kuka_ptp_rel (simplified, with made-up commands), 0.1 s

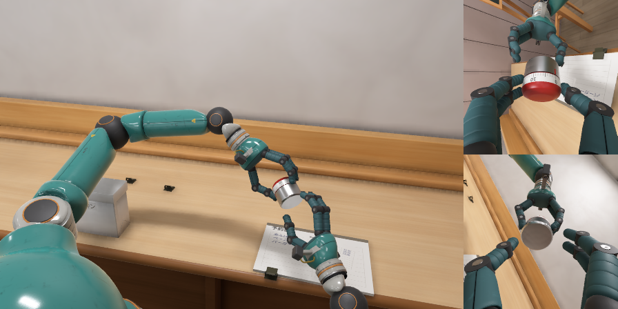R joints 60 10 1 89 105 -54 -43, 585 36 195, 20 91 37, 24 -41 88, 72, tips 0 -45 146, 12 44 146, -12 44 146. L joints 114 78 -74 94 -50 47 161, 595 106 219, 35 -75 -56, -40 42 -81, 54, tips 0 38 145, 12 -33 147, -12 -34 146. Torso joints 423. Camera 59 -474 671, 50 76 -43, 84 -54 2

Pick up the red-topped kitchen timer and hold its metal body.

R: PTP_REL {A1 0.83, A2 -0.81, A3 -0.29, A4 -1.11, A5 -0.19, A6 0.40, A7 -0.80}
R: GRIP(65.9)
L: GRIP(39.5)
